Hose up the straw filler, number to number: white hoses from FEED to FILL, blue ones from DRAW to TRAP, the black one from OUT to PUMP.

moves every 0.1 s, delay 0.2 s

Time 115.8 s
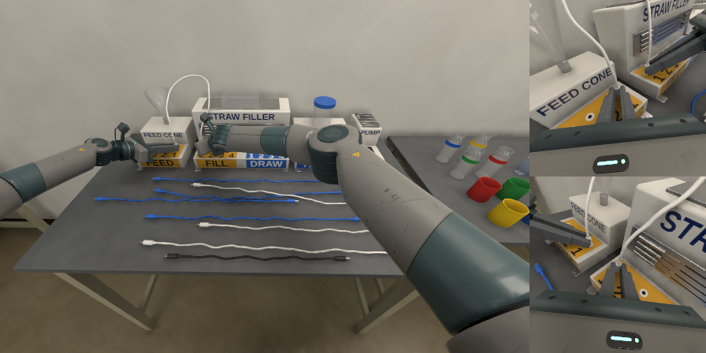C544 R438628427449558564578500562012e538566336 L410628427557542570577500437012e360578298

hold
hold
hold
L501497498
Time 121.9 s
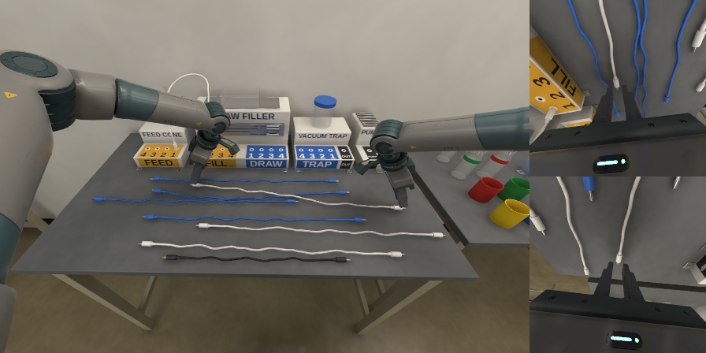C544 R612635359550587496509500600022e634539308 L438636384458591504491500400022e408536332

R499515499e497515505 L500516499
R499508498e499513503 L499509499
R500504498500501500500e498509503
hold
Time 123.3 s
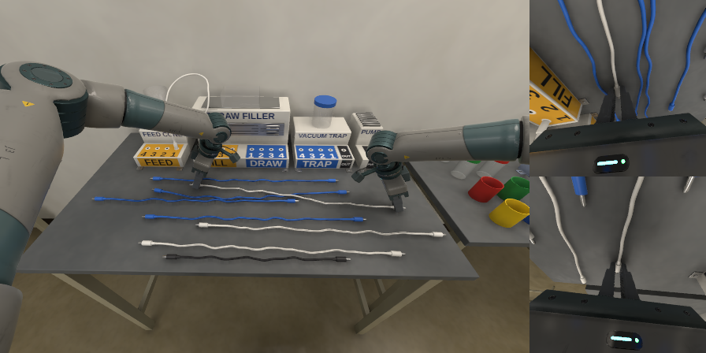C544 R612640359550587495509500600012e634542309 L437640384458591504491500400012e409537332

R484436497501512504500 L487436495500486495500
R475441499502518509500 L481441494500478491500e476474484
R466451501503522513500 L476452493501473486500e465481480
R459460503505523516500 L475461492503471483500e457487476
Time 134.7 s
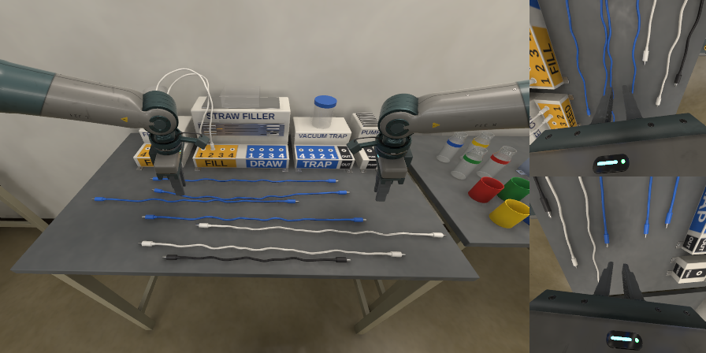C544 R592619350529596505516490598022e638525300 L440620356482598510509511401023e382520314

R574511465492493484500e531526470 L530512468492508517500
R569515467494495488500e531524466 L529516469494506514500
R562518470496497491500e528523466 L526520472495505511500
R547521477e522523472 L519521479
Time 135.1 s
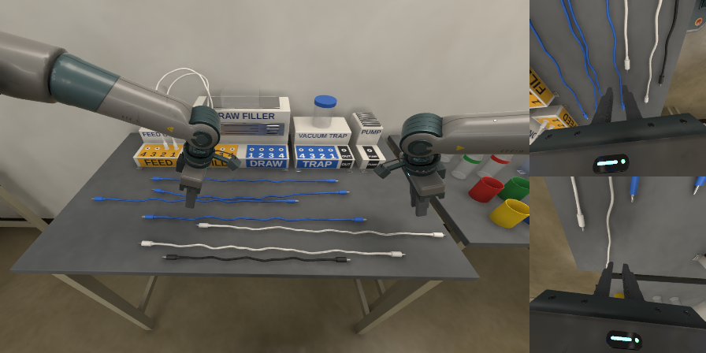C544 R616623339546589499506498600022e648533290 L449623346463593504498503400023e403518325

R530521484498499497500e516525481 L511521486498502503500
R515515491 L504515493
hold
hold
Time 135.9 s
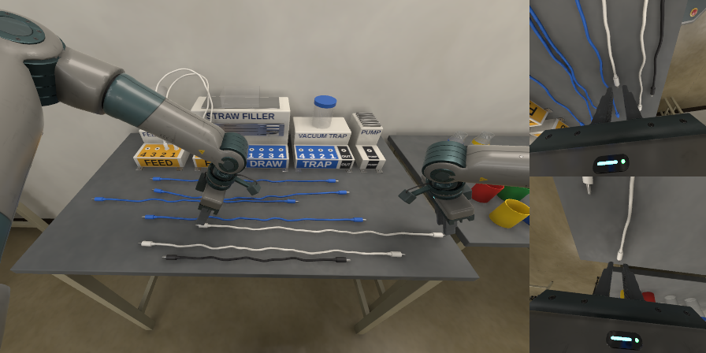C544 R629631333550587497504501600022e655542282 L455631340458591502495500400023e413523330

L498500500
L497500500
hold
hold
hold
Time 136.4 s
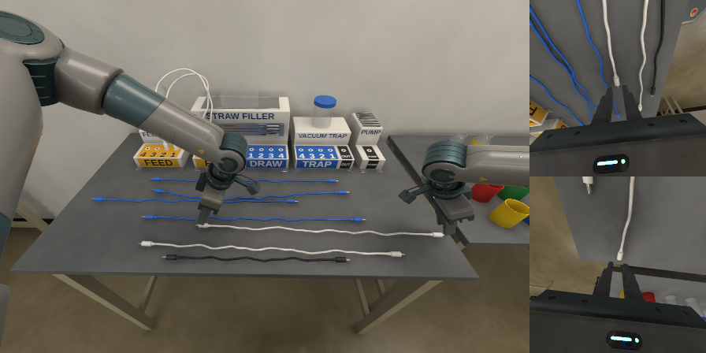C544 R629631333550587497504501600022e655542282 L454631341458591502495500400023e412523330

R500508500501500500500 L498508499
R501518501 L497517499500499500500
R502525501 L497524499
R501525501e498516507 L498525500e501526507
R500520500e499516505 L499521500e498528506
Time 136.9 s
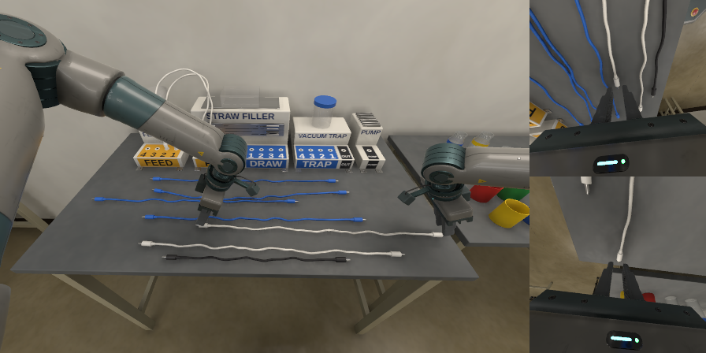C544 R630634333550587498504500600022e655544283 L454634341458591502495500400023e413526331

R499515499e499515503 L499516499e496527505
Re499509503 L499509499
hold
hold
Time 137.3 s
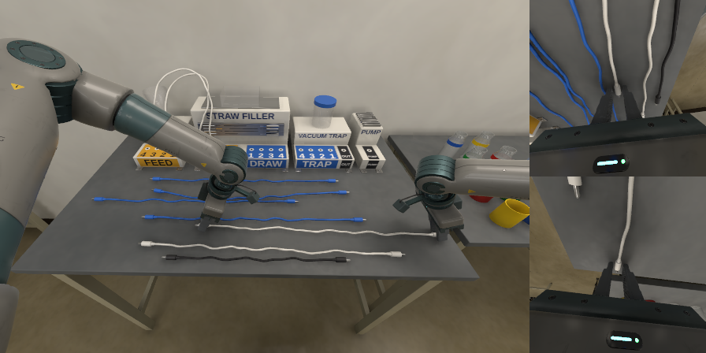C544 R630641333550587498504500600022e655548283 L454641341458591501496500400023e411534333

R499501499500500500478 L499502499500500500477
hold
hold
hold
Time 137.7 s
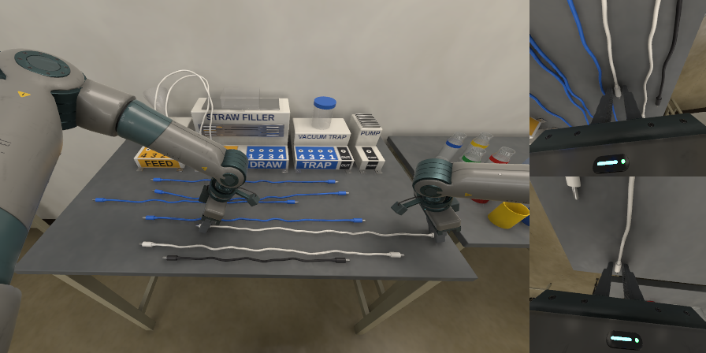C544 R630642334550587498504500600012e655550284 L454643341458591502496500400013e412535333

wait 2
R499489500 L499490499
R499475500 L498476499
R497454499500502500500 L496455499500498500500
R492440498500505501500 L493441498500494499500
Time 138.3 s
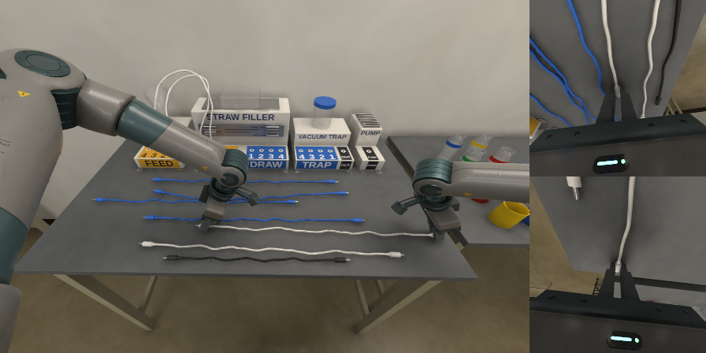C544 R630640334550587498504500600012e655548282 L454640341458591502496500400012e411533332

R482436499501513504500e496474501 L485437499501487495500e467462477
R471441502501519509500e492474508 L477442501501479491500e452468470
R460451505503524513500 L471452504502475486500e440479464
R453460508504525516500 L470461506503473483500e434489460
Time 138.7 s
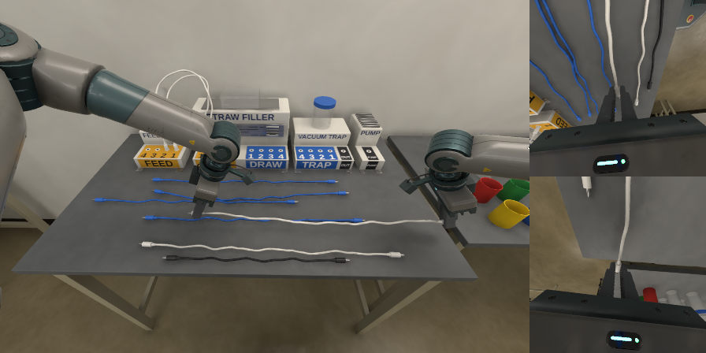C544 R625621334545589494516499599012e654541282 L450621341462592498508501400012e401521326

R447468509506524519500 L470468508505474481500e432498456
R443472511508523520500 L471471509507475480500e434504453
R438474512510523520500 L471474510509476480500e437509451
R433476514512522520500 L471476511510476480500e441511449
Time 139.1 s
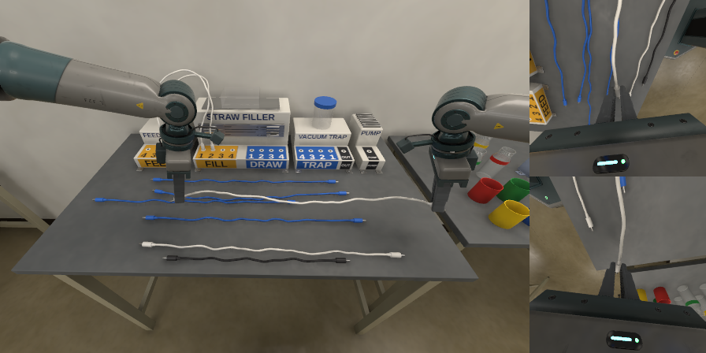C544 R609609337524596489542499591012e653536284 L441609343483598494537501407012e379518311

R431478515513521519500 L473478513511477481500e448514451
R430480515513520518500 L475480513512478482500
R430481516514519517500 L477481514514480483500
R429482517515517517500 L476482513515482484500
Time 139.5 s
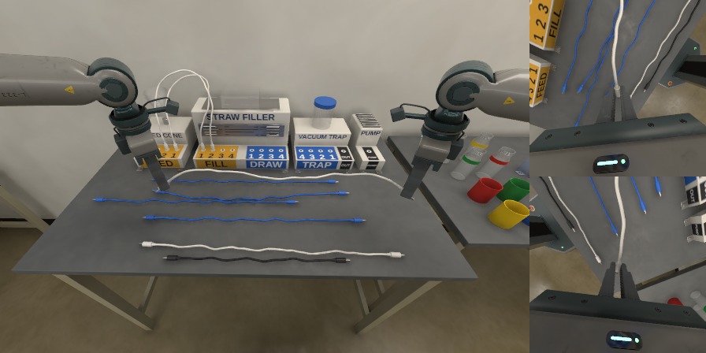C544 R587602342502600500564499577012e651533287 L432602348506600505561500421012e360523294

R429483517517514516500e488494516 L475483514516485484500
R428484517518510516500e487494517 L473483514517488484500
R428485518519506517500e484496519 L468484515518492484500
R427485520520503517500e484500521 L463485517519496483500
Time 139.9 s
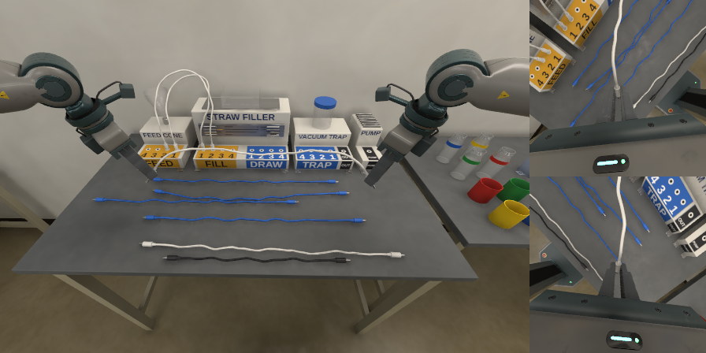C544 R564596348486597518576499564012e647531292 L423596353521595524575500433012e348531277

R427487521521501517500e482504524 L461486517520498483500
R426488521521500517500e479508528 L462487517520499483500
R425490520520500516500e473511534 L465489517520500484500
R423491520519500515500e466513540 L468490517518500486500
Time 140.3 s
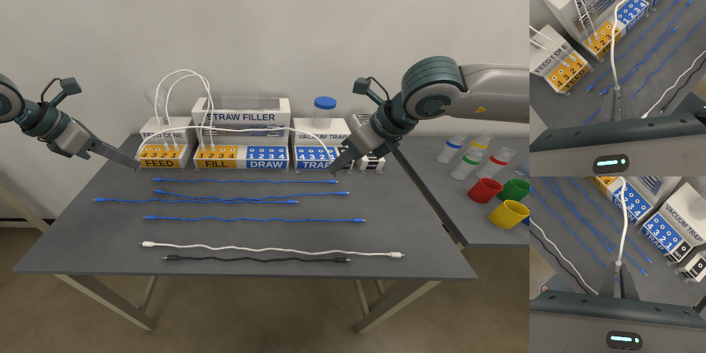C544 R540592355469586540579499562012e641531300 L411592359538581545577499436012e339543258

R422493521517499513500e457516545 L471492518516500488500
R422494523514499511500e449516547 L472494520513499490500
R422496526511499508500e440515548 L472496524510499493500
R422497530508500506500e434513546 L472497527507500495500
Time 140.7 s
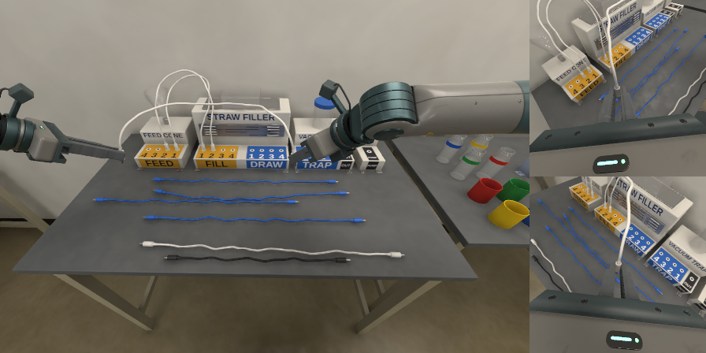C544 R514590362457572554579500562012e627535314 L401589365549565558577500436012e336551247

R424498535e429509542 L474497531504500497500
R427500538503500502500e428508536 L476498535
R431502543e430507530 L481501540
R434506547503499501500e432510525 L486505544501499500500
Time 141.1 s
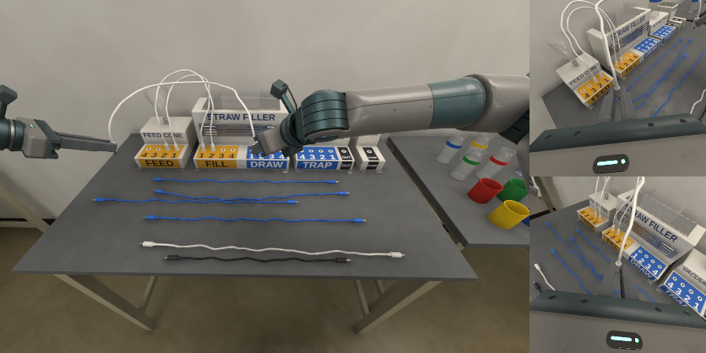C544 R489589373454567558579501562012e605538328 L392589375552559562577500436012e337550250

R439511551e435516521 L492511548502499499500
R445518554504500502500e441523517 L498516551503499498500
R455526559505500503500e449531513 L504524555505499497500
R465532563507500505500e457539510 L508530559506500496500
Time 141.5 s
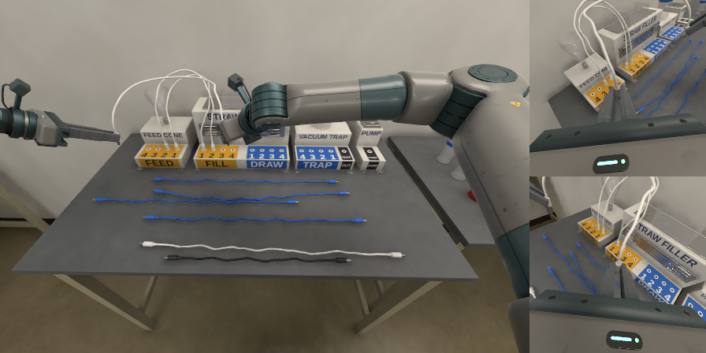C544 R468592389453565559578501562012e583541335 L388592390553558563577499436012e341547264

R478538566508500505500e467546507 L510537562507500496500
R489541566509500505500e472548504 L509540563507499495500e519519542
R498545561509500505500e478550501 L507544558507499495500e532543554
R502545552509500505500e480549499 L504544550507499495500e533550550
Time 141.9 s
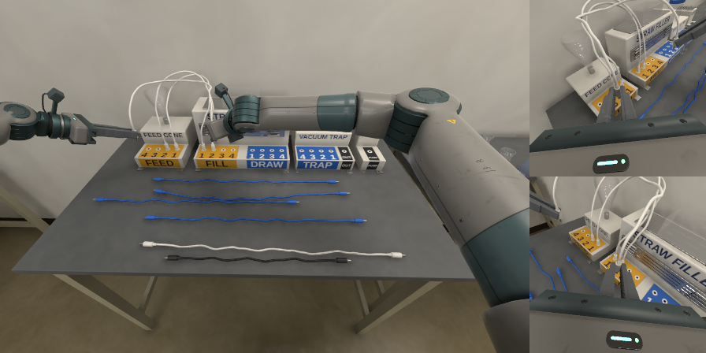C544 R457604409449559563578501562012e571553337 L390604410556551566577500436012e348552282

R504541537507500504500 L502541535506500496500
R503535523505500502500 L501534520504499497500
R503522510 L501521508
L501508502501499499500
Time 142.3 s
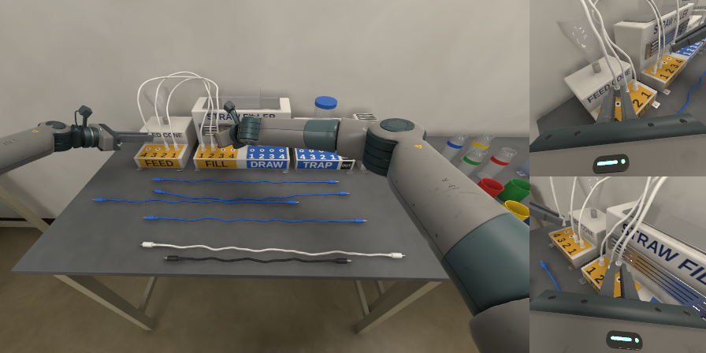C544 R457618424446551567578501562012e567567336 L391618424558543569577500436012e357567294

hold
R502500499
hold
hold
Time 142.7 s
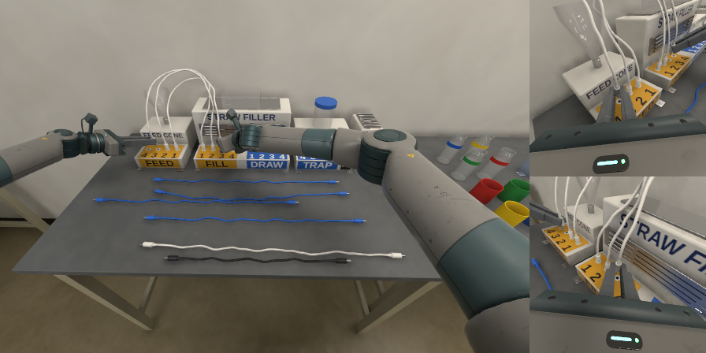C544 R457621425446550568578500562012e566570336 L391621425558542570577500436012e358569295

hold
L502498498
R503498498 L503497498
L503497498
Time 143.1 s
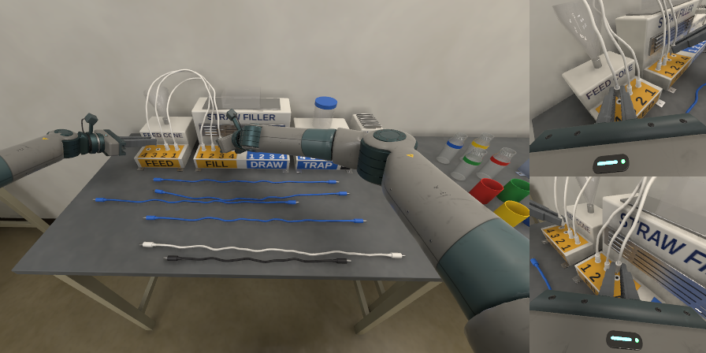C544 R457621425446550568578500562012e566570336 L391621425558542570577500436012e358569295

hold
hold
hold
hold
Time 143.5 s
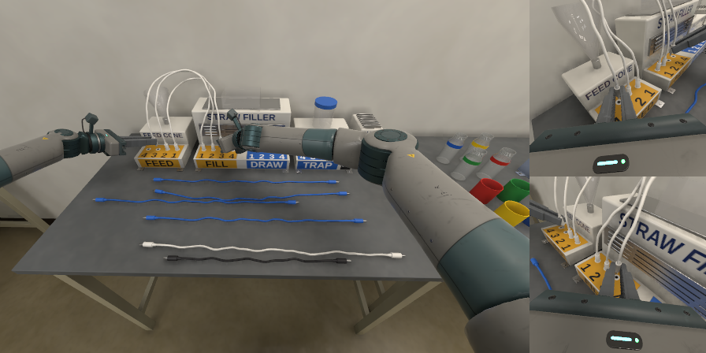C544 R458621425446550568578500562012e566570336 L391621425558542570577500436012e358569295

R502504499 L501502500
R503509499501500501500 L500506501
R503512499 L500510501
R503513499 L500511500
R502512499500500500500 L501511499
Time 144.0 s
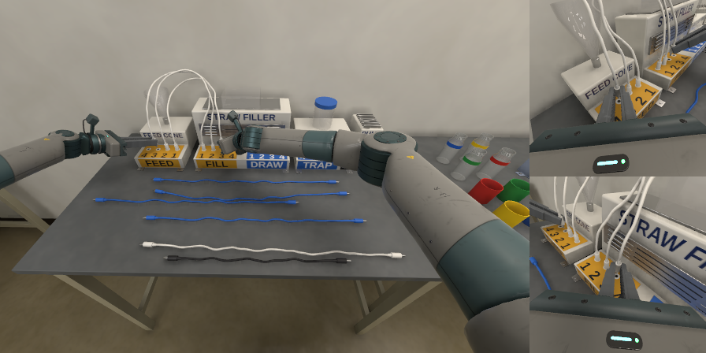C544 R458623425446550568578500562012e567573336 L391623426558543570577500436012e359570296

R501512499499500499500 L501511499500500501500
R500512498 L501512499499500501500
R501514498498501499500 L502512499
R501514499 L502512499
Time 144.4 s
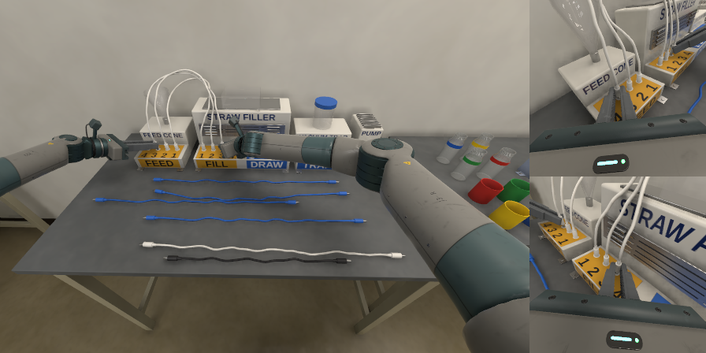C544 R458627425446550568578500562012e566575336 L391626426558542570577500436012e360573297

L502510499498500501500
R501511499498500498500
Re495495501
hold
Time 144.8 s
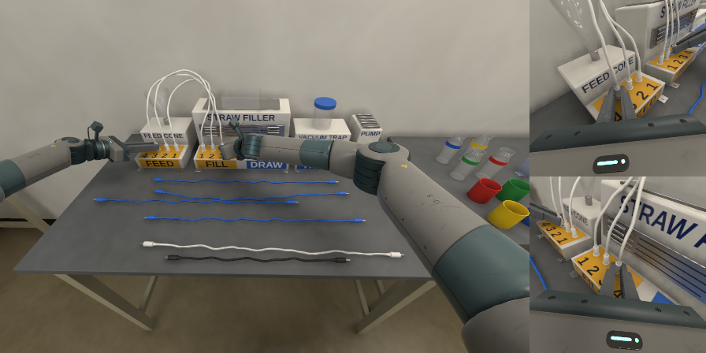C544 R458628426446549568579500562012e565577336 L390627427557542570578500437012e360574299

hold
hold
hold
R501516499497500498500 L502515499497501502500
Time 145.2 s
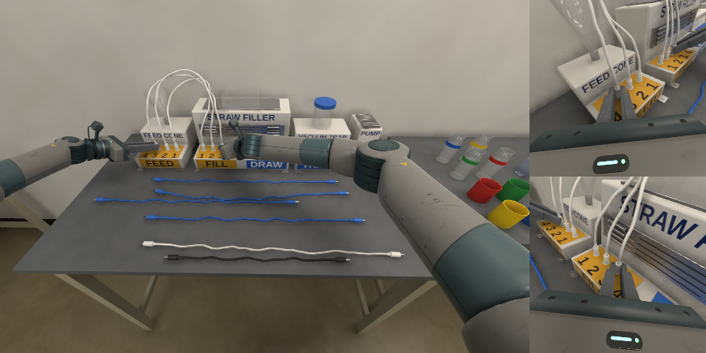C544 R458628426446550568578499562012e564576337 L390627427557542570577500437012e360574299

R501523499496500497500 L501522499496501503500
R502530499495500496500 L501529499495501504500
R502536499493500496500 L501534499495500505500
R502537499 L501532499495500504500
R502535499 L501531499
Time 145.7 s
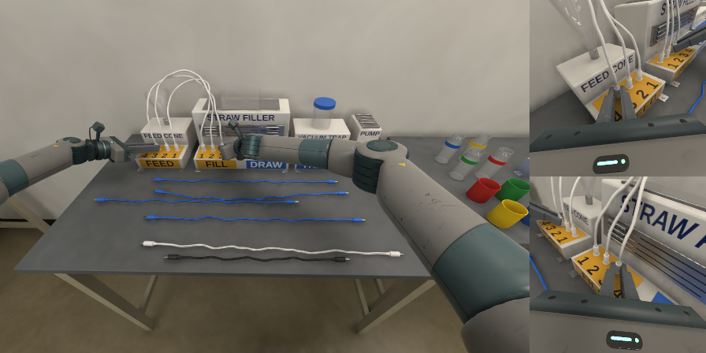C543 R457628428446549568578499562012e562577338 L390629428557543570577501437012e361575302

R501524499495501496500 L501522499495501503500
R501514499497501497500 L501513499496501502500
R501506499498501499500e503496501 L501504499498501500500
R501499499500500500500 L501497499500501499500
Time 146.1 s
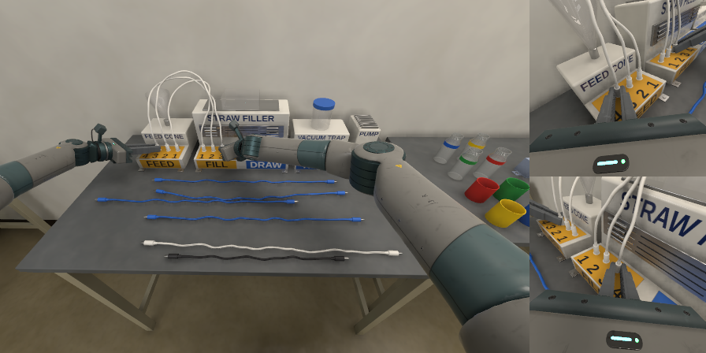C543 R457629428446550568578500562012e562578338 L390629429557542571578501437012e361576302

R501497499 L501495499
hold
hold
hold
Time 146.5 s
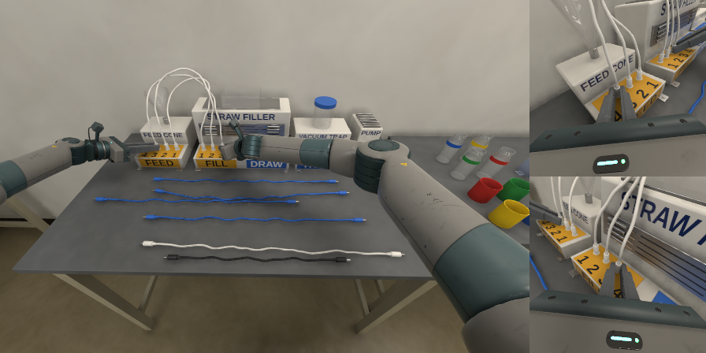C544 R458628426446550568578500562012e565575336 L391628426558542570577500436012e360574298

R502497498
hold
hold
hold
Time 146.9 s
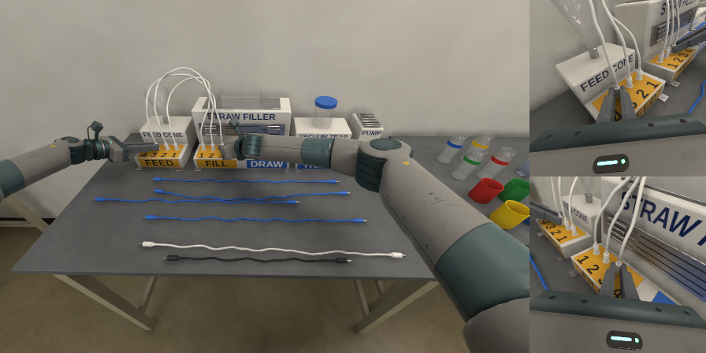C544 R458628425446550568578500562012e566575335 L391628426558543570577500436012e360574297

R501497498500500500510 L501495498501500500510
hold
hold
R501501498
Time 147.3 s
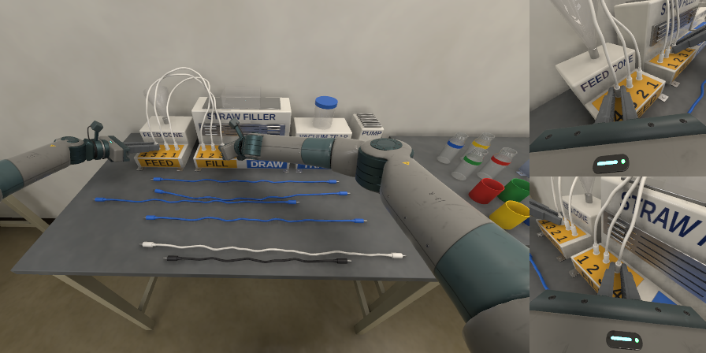C544 R458628425446550568578500562022e566575335 L391627426558542570577500436022e360573296

R503499496 L499500497
R510493488 L494495490
R520485477 L488489479
R532480464500500499500 L484483466499501502500
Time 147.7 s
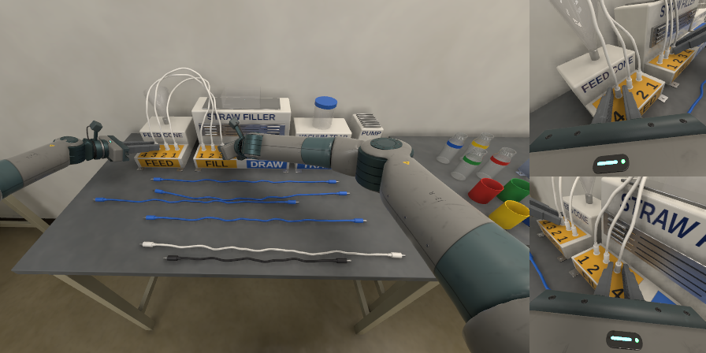C544 R459627424446550568578500562022e567575335 L390627425558542570577500436022e359573296

R543478455499499497500e555483495 L483481455498502505500
R552481449497496493500 L489482447496505510500
R559486447494494488500 L498486443493507515500
R562491447491492484500 L506490445491509519500
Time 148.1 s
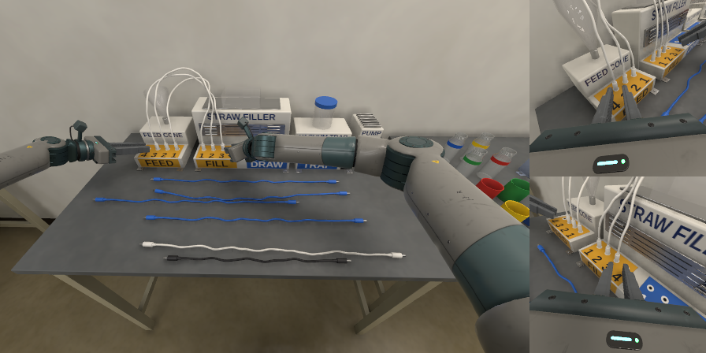C544 R471621411447552567578498563022e585570334 L385621413557546568576503435022e350567284

R563495448489491480500 L510493449490510522500
R563497448488490478500e534430487 L512496453489511523500
R562498449487489477500e527431486 L513497454489511524500e498469492
R562498450487489476500 L514498454489511524500
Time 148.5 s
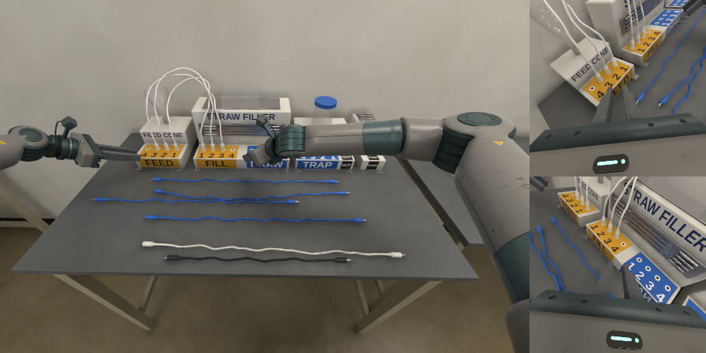C544 R491618395453568556570490570022e601553330 L387619396551565557567512427022e344555275

R562498451486489476500 L515498454489511525500
R563498450486489476500 L517498455489510524500
R563499450486489476500e515461483 L517498457489510524500
R563500450487489476500 L518498457489510524500
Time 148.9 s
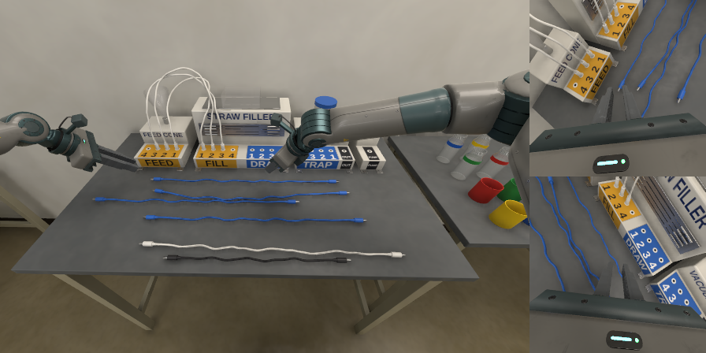C544 R511618379468585541557483580022e610535325 L392618381536583542553519417022e343547272

R562500451487489476500 L518499456489511525500
R563501452487489476500 L518499456489511525500e512479520
R563501452486489475500 L518500456489511524500e516476525
R564502451486489475500 L519501457488510524500
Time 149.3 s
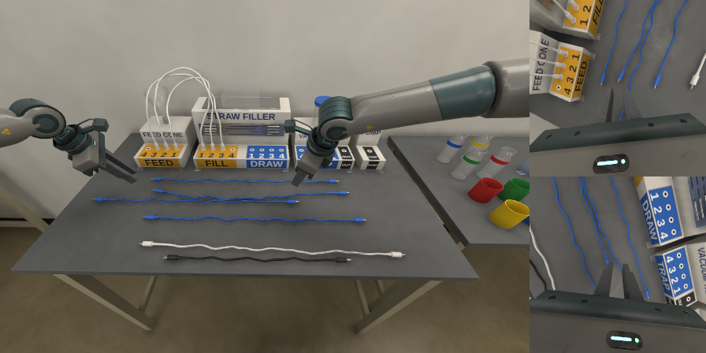C544 R531618364488596526542481589022e615525319 L398618367515595528537521410022e345541275

R564502451487489475500e503482491 L519502457488510524500
R563503452487489476500e502485492 L519502457489510524500
R562504452487490476500e501488494 L519502458489511524500e528487540
R562505452487490476500e503498497 L520504458489511524500e531492543
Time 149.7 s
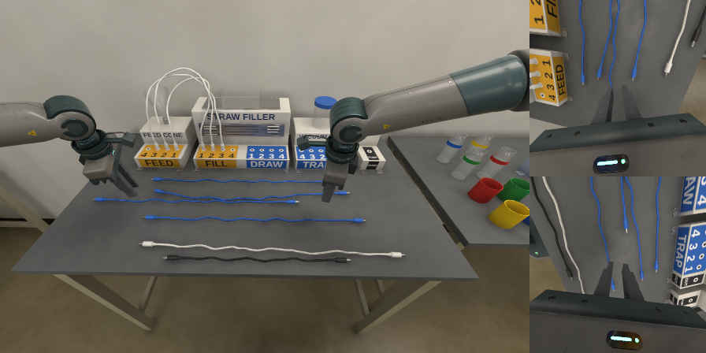C544 R552619348513598512525485596022e617519315 L404619353491598515521517404022e351533284

R563507452488490477500e509510498 L520506458489510523500e537493547
R564510452488490478500e521523496 L522509456489510523500
R564514452490492481500e526531493 L522512455490509521500
R559518455492494486500 L522517457492508518500
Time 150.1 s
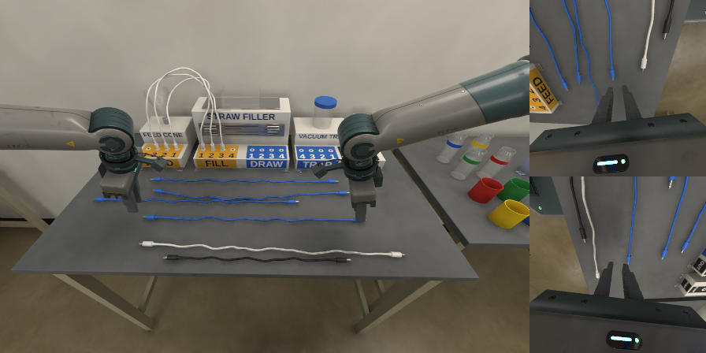C544 R572622333537593502511493599022e621520313 L410621339466594506506508401022e362530298

R550521461495496490500 L518521462494505513500
R535523471497498494500e524530490 L512523472496503508500
R521521481e517531494 L507521482
R510514490e511524497 L503514491
